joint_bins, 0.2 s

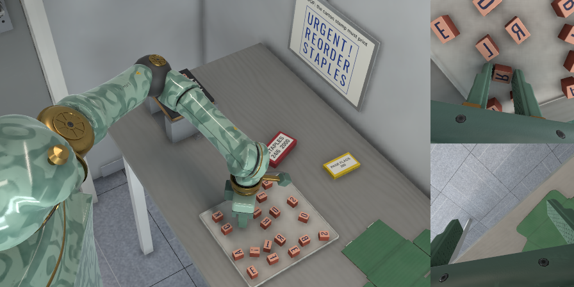R joints 122 48 -101 107 -110 112 -159, 468 -228 262, 0 0 -100, 0 100 0, 110. L joints 64 66 -74 113 100 -96 -111, 421 323 25, 0 -1 -100, -12 -99 1, 27. Torso joints 292. Base. Camera 365 -373 1066, -1 66 -75, 100 2 0

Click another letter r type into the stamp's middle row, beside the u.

128 128 128 128 128 128 128 255 127 129 128 130 126 130 128 0 128 128 128 128
